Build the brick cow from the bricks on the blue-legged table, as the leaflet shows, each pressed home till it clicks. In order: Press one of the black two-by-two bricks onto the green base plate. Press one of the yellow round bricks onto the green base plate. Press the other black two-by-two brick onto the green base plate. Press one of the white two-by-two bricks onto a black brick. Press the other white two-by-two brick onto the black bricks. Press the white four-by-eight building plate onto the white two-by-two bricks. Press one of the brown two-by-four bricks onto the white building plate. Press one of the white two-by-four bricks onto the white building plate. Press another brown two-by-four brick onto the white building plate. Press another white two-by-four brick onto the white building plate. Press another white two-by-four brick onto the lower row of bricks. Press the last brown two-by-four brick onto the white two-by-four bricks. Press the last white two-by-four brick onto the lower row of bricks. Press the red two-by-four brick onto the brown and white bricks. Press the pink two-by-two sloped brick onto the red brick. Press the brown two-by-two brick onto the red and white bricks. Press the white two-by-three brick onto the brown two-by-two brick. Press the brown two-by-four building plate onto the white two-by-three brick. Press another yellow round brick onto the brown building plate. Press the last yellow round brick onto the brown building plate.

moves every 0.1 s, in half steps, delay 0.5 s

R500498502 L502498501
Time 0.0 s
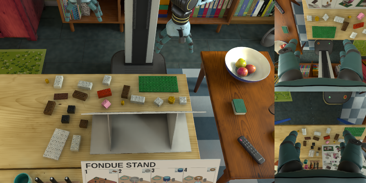C556 R449673452500600500600500503112t519434631i519566631m481566631r481434631e402619513 L540681419500600500400500497112t519566631i519434631m481434631r481566631e593642472

hold
R493496504498504500500 L501500504
R483494504498508500500 L501500504
R467492508496514501500e487506524
R453490510494518499500e484510535
R441488512493524498500e478516545
R434488518493528496500e473526550
R431492521492532494500e470536553
R434500525494532493500e469548549
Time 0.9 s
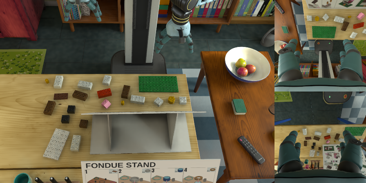C556 R448673453500600500600500501112t519434631i519566631m481566631r481434631e401619514 L540681419500600500400500497112t519566631i519434631m481434631r481566631e593642472

R440508525495532489500e470556546
R452514524495528487500
R468520520497524486500
R487526515499518486500e476580510
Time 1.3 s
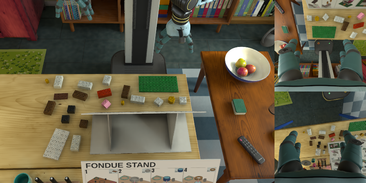C556 R439671454502600496599498488112t519434631i519566631m481566631r481434631e397623521 L539681419500600500400500497112t519566631i519434631m481434631r481566631e593642472

R504528509499512486500e481584490
R523526502499506488500e485584473
R540522494498498492500e489574455
R553516489500494498500e497566439
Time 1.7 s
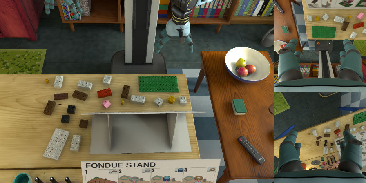C556 R428672458507599491595490470112t519434631i519566631m481566631r481434631e392633530 L539681419500600500400500497112t519566631i519434631m481434631r481566631e593642472

R560508483497490503500e505550429 Le496500499
R562500483496488507500e510532425 Le498500500
R562492485493486512500e517516426
R558486486492486518500e518498430 Le498498500
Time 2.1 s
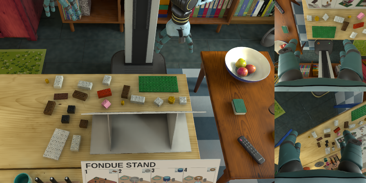C556 R427676459516598489591481462112t519434631i519566631m481566631r481434631e388646531 L539681419500600500400500497112t519566631i519434631m481434631r481566631e593642472

R552482487493486520500e519486436
R545480491491488521500e520476446
R537480493490492519500e518472456
R528482495492494518500e518472463
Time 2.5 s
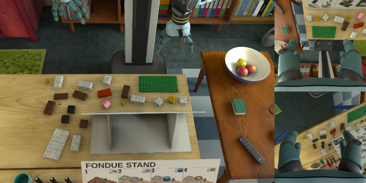C556 R436679456516598488592481467112t519434631i519566631m481566631r481434631e388656521 L539681419500600500400500497112t519566631i519434631m481434631r481566631e593642472

R520484497492496516500e514478472
R514488499495496512500e511484479
R510492500496498507500e505490488
hold
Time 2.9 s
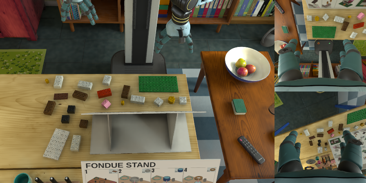C556 R445676453506599485596490475112t519434631i519566631m481566631r481434631e391654509 L539681419500600500400500497112t519566631i519434631m481434631r481566631e593641472

hold
hold
hold
hold
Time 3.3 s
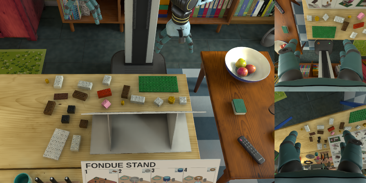C556 R449674452497598481598499478112t519434631i519566631m481566631r481434631e394650504 L539681419500600500400500497112t519566631i519434631m481434631r481566631e593641472

R503498503
R503498505
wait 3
B501499501
B507496505
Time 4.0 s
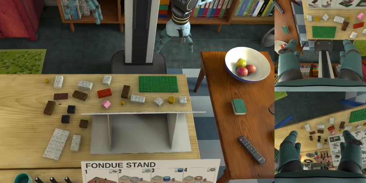C556 R449673452496598480598500478112t519434631i519566631m481566631r481434631e394649503 L539681419500600500400500497112t519566631i519434631m481434631r481566631e593641472

B518490512
B530484520
B540479527
B546476532
B549474534
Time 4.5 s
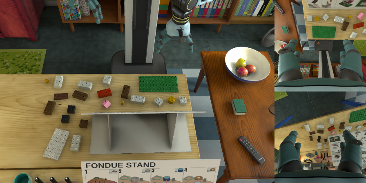C556 R449673452496598480598500479112t519434631i519566631m481566631r481434631e394649503 L540681419500600500400500497112t519566631i519434631m481434631r481566631e593641472

B548474533
B545477531
B538480526
B528485520
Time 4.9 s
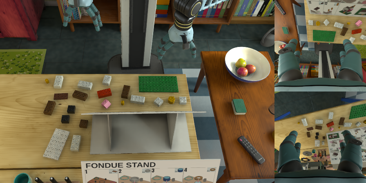C556 R449673437497598479599500484112t519434631i519566631m481566631r481434631e391649484 L541681409500600500400500491112t519566631i519434631m481434631r481566631e591641464

B517491512
hold
hold
hold
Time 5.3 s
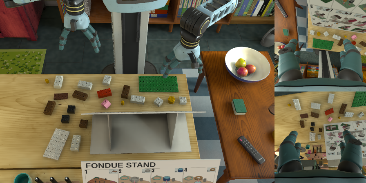C556 R451674408499598480600500494112t519434631i519566631m481566631r481434631e388649451 L545681390500600500402500481112t519566631i519434631m481434631r481566631e590641451

hold
hold
hold
hold
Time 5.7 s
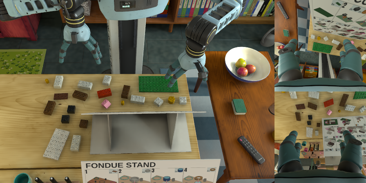C556 R453673397500598480600500498112t519434631i519566631m481566631r481434631e388649437 L548681382500600501403500477112t519566631i519434631m481434631r481566631e590641446

hold
hold
hold
hold
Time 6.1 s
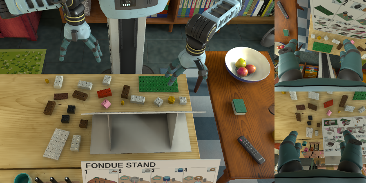C556 R453673398500598479600500498112t519434631i519566631m481566631r481434631e388649437 L548681383500600500403500477112t519566631i519434631m481434631r481566631e590641446

R498504498t500508500i500492500m500492500r500508500
R492512492t500512500i500488500m500488500r500512500
R479540479t500511500i500489500m500489500r500511500
R467568467t500511499i500489499m500489499r500511499
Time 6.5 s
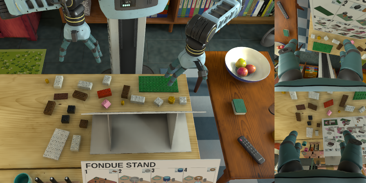C556 R453673398500598479600500498112t519434631i519566631m481566631r481434631e388649437 L548681384500600500403500477112t519566631i519434631m481434631r481566631e590641446

R458596456t500511500i500489500m500489500r500511500
R452612450t500511500i500489500m500489500r500511500
R450620448t500512500i500488500m500488500r500512500
R450622448t500512500i500489500m500489500r500511500
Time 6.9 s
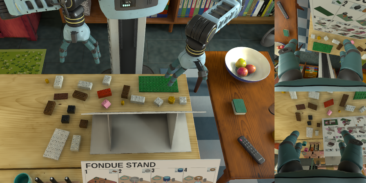C556 R452674397500598479600500498103t519441632i519560632m481560632r481440632e388650438 L548681383500600500403500477112t519566631i519434631m481434631r481566631e590641446

R452624450t500512500i500489500m500489500r500511500
R452626450t500510500i500488500m500488500r500512500
R452626450t500505500i500494500m500494500r500506500
R452624452t500503500i500495500m500495500r500505500
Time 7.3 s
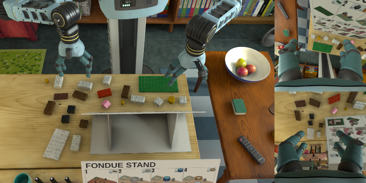C556 R446689390500598480600500498076t519455631i519547631m481547631r481453631e384654442 L548681383500600500403500477112t519566631i519434631m481434631r481566631e590641446

R458618458t500504499i500495499m500495499r500505499
R464608463t500511497i500484496m500484496r500516496
R473590475t500504499i500494499m500494499r500506499e511512482
R481570483t500497501i500501501m500501501r500499501e511510484
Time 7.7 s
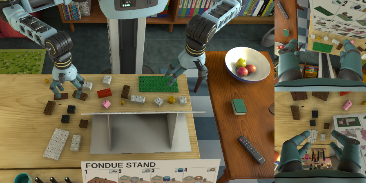C556 R437710381500598480600500498050t519469631i519534631m481534631r481466631e383658445 L548681383500600500403500477112t519566631i519434631m481434631r481566631e590641446

R490542490
R496522498i500505501m500505501r500495501
R500508500
R502504502
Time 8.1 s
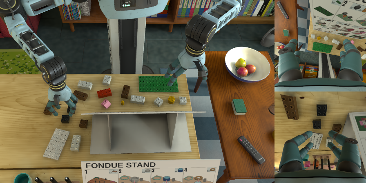C556 R430731373500598480600500498036t519475630i519527631m481527631r481473631e384663444 L547681383500600500403500477112t519566631i519434631m481434631r481566631e590641446

hold
hold
hold
R502512502500496500500
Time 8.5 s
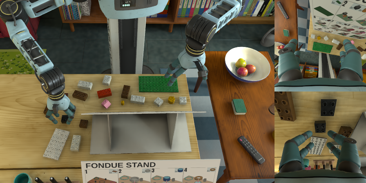C556 R427740370500598480600500498038t519472631i519527631m481527631r481473631e385664442 L548681383500600500403500477112t519566631i519434631m481434631r481566631e590641446

R502524502500494500500
R502530502
R502526502
R502518502
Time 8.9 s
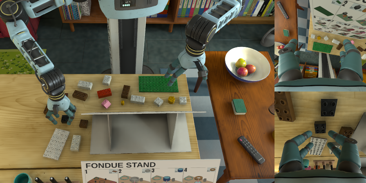C556 R427741370500598479600500498040t519472631i519528631m481528631r481472631e385664442 L548681383500600500403500477112t519566631i519434631m481434631r481566631e590641446

R502510502t500505500i500495500m500495500r500505500
hold
Rt500505500i500495500m500495500r500505500
Rt500501500i500499500m500499500r500501500
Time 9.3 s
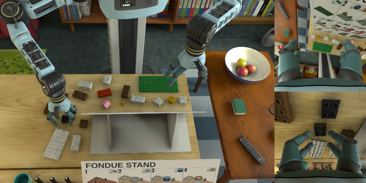C556 R427745370500598479600500501040t519472631i519528631m481528631r481472631e386665441 L548681383500600500403500477112t519566631i519434631m481434631r481566631e590641446

Rt500505499i500494499m500494499r500506499
Rt500507498i500489497m500489497r500511497
Rt500507498
R500488502t500507498i500489497m500492498r500508498
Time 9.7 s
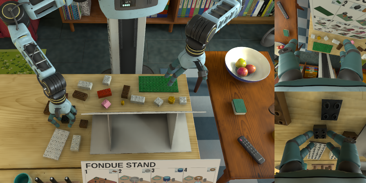C556 R427747370500598479600500501032t519476631i519524631m481524631r481476631e386666440 L548681383500600500403500477112t519566631i519434631m481434631r481566631e590641446

R502474504
R510440508
R525410513
R553392524
R582396537
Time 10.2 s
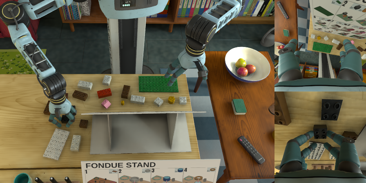C556 R427747370500598479600500501027t519479631i519522631m481515629r481485629e386666440 L548681383500600500403500477112t519566631i519434631m481434631r481566631e590641446

R610416549
R629438557
R639462562e547502438
R645480564e559508429
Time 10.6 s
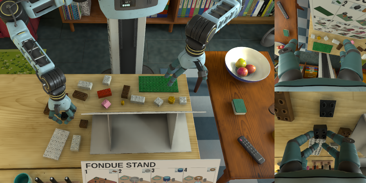C556 R429739371500598479600500501027t519479631i519522631m481512628r481488628e385664442 L547681383500600500403500477112t519566631i519434631m481434631r481566631e590641446

R645494566e575512423
R645500568e585514422
R645502568e597518424
R645502568e609516427
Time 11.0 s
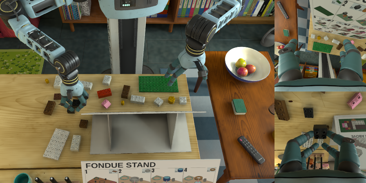C556 R445724378500598479600500501027t519479631i519522631m481511628r481488628e387662439 L548681383500600500403500477112t519566631i519434631m481434631r481566631e590641446

R645502568
R645502566
R643502566
R643504566
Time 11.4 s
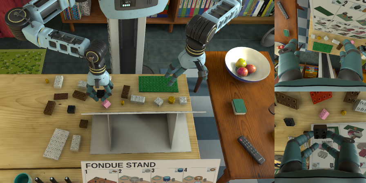C556 R470722388500598479600501500027t519479631i519522631m481511628r481489628e398664426 L548681383500600500403500477112t519566631i519434631m481434631r481566631e590641446

R643508566
R643514566e650512496
R639528566500498498500
R633540562
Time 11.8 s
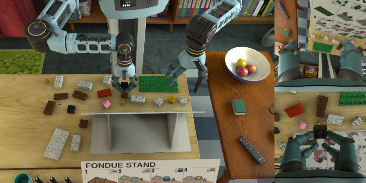C556 R495722400499598479600501500027t519479631i519522631m481511628r481489628e419667414 L548681383500600500403500477112t519566631i519434631m481434631r481566631e590641446

R614560553
R590574542
R557576528
R531566515
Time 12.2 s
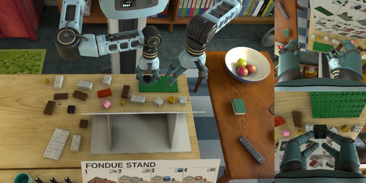C556 R519724410499598479600501500027t519479631i519522631m481511628r481489628e444670410 L548681383500600500403500477112t519566631i519434631m481434631r481566631e590641446

R512548505
R502528502
R500514500
hold
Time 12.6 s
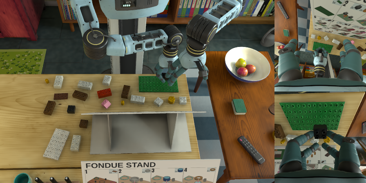C556 R540733420499598479600501501027t519479631i519522631m481512628r481489628e466674415 L548681383500600500403500477112t519566631i519434631m481434631r481566631e590641446

hold
hold
R496498502
hold
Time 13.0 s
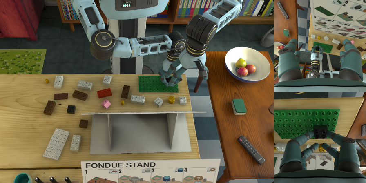C556 R544742422500598479600501501027t519479631i519522631m481512628r481489628e470679418 L548681383500600500403500477112t519566631i519434631m481434631r481566631e590641446

hold
hold
hold
hold
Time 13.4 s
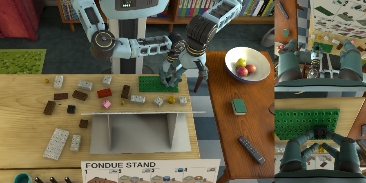C556 R545743422500598479600500501027t519479631i519522631m481512628r481489628e470679418 L548681383500600500403500477112t519566631i519434631m481434631r481566631e590641446

R496500500
hold
hold
R498498500
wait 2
R498500502t500514495i500478491m500489495r500511495
R498502502t500524489i500463480m500475485r500525485
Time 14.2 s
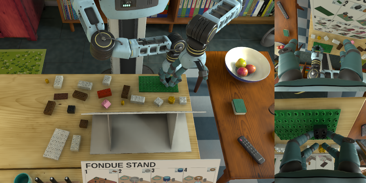C556 R544743422500598479600500501027t519479631i519522631m481512628r481489628e470679418 L548681383500600500403500477112t519566631i519434631m481434631r481566631e590641446

Rt500531484i500455471m500469477r500531477
Rm500474480r500526480
Ri500454469m500473480r500527480
Rt500530485
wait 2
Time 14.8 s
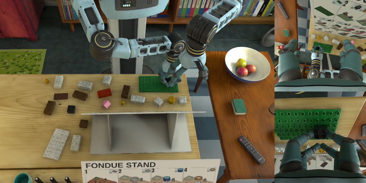C556 R544743422500598479600500501025t519480630i519521631m481506626r481494626e470679418 L548681383500600500403500477112t519566631i519434631m481434631r481566631e590641446

R498500500
R498502498500502500500
R498504500
R498506500
R498506502
R498508502
R498510500
R498512500
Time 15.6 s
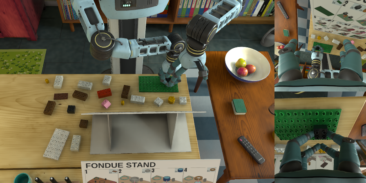C556 R544743421500598479600500501024t519480630i519521631m481505625r481495625e470679418 L548681383500600500403500477112t519566631i519434631m481434631r481566631e590641446

R498514500
R498518500
R498518498
R498518498
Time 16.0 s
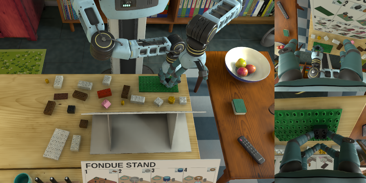C556 R544745421500598479600500500024t519480630i519521631m481505625r481495625e470680418 L548681383500600500403500477112t519566631i519434631m481434631r481566631e590641446

hold
Rt500531484i500456471
hold
hold
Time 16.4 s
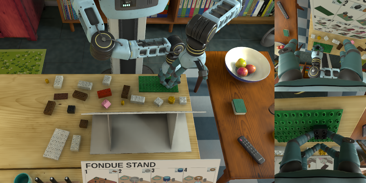C556 R544746421500598480600500501024t518480630i519521630m481505625r481495625e470680419 L548681384500600500403500477112t519566631i519434631m481434631r481566631e590641446

R498508500 L506504504t500488500i500512500m500512500r500488500
R498500502t500524489i500464481m500479486r500521486 L512512507
R498500502t500509497i500487495m500492496r500508496 L527540515504500502500t500489500i500511500m500511500r500489500
R498498502t500499500i500501500m500501500r500499500 L539568524506500502500t500489499i500510499m500510499r500490499
R498490502t500497500i500503500m500503500r500497500 L549594528508500502500t500489500i500511500m500511500r500489500
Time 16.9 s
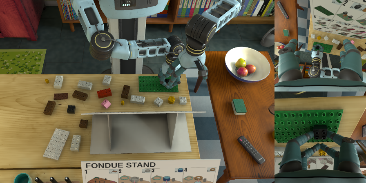C556 R544746421501598480600499501024t518480630i519520630m481505625r481495625e469681419 L548681384500600500403500477112t519566631i519434631m481434631r481566631e590641445

R496476500t500495500i500504500m500505500r500495500e498484494 L555610526510500502500t500489500i500511500m500511500r500489500
R478448495500506500500t500492500i500507500m500514503r500486503e481472483 L559620520510500502500t500488500i500512500m500512500r500488500
R451426488500520500500t500493501m500516504r500484504 L553624514510500502500t500488500i500511500m500511500r500489500
R411426480500552500500t500498501i500502501m500515504r500485504 L525624523510500502500t500488500i500511500m500511500r500489500
